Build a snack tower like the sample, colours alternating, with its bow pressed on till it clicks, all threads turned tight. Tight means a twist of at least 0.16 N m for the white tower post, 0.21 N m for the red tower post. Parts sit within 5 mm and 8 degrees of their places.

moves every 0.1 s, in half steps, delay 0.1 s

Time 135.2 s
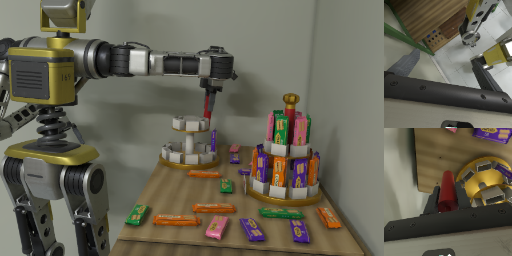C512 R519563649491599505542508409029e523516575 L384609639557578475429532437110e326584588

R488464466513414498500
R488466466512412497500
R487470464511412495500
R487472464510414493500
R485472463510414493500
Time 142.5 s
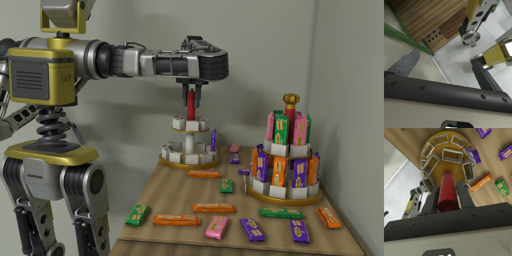C512 R502556614500600500590500457036e517514545 L384609639557578475429532437110e326585588

R500500500500384500500
R500500500500384500500
R500500500500384500500
R500500500500384500500e500506500 Le500498500
R500500500500384500500
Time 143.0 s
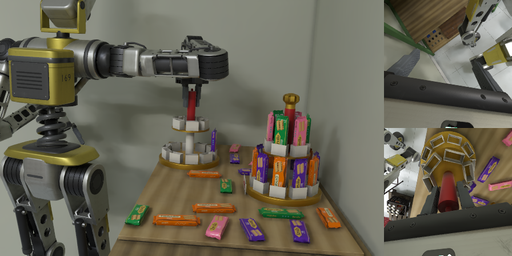C512 R502556614500600500579500561036e517513544 L384609639557578475429532437110e326585588

R501500502500384500500
R500500500500384500500
R500500500500384500500
R500500500500384500500
R500500500500384500500
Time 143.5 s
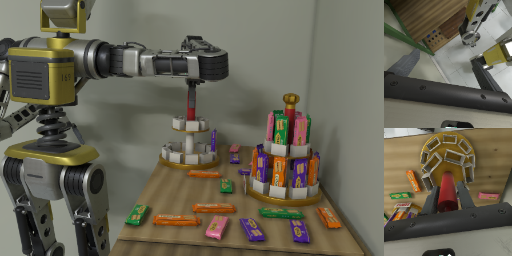C512 R502556614500600500481500598036e517514544 L384609639557578475429532437110e326584588

R500500500500384500500
R500500500500384500500e504506503
R500500500500384500500
R500500500500392500500
R500500500500432500500
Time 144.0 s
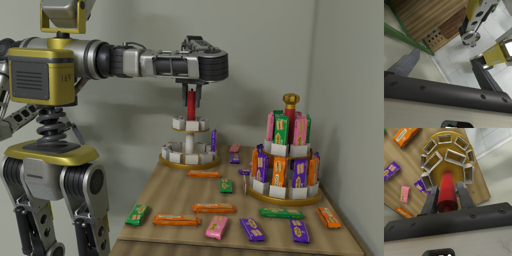C512 R502556614500600500404500528036e517514544 L384609639557578475429532437110e326585588

R500500500500476500500
hold
hold
R500500500500500500490
hold
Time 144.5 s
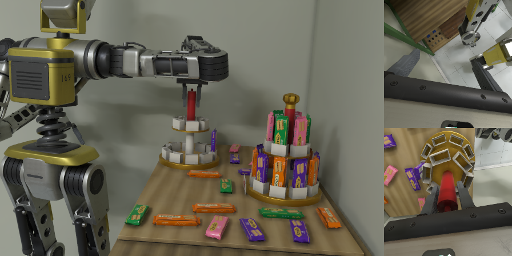C512 R502556614500600500400500498036e517514544 L384609639557578475429532437110e326585588

hold
hold
R498500501500526500496
R498500501500574500500
R498500501500606500500
